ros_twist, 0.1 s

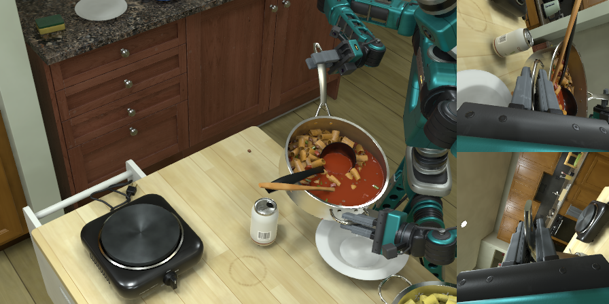R 378 76 341, 74 63 21, 47 -27 -84, 14. L 265 449 170, 89 -40 -23, -4 -55 83, 12. Camera 417 1428 1241, 9 -73 -67, -99 -15 2

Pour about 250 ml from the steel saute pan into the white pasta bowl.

right_twist: {linear: {x: -0.015, y: 0.017, z: 0.018}, angular: {x: -0.07, y: -0.07, z: 0.00}}
right_gripper: {position: 0.000}
left_twist: {linear: {x: -0.015, y: -0.002, z: -0.007}, angular: {x: -0.05, y: -0.09, z: -0.05}}
left_gripper: {position: 0.000}
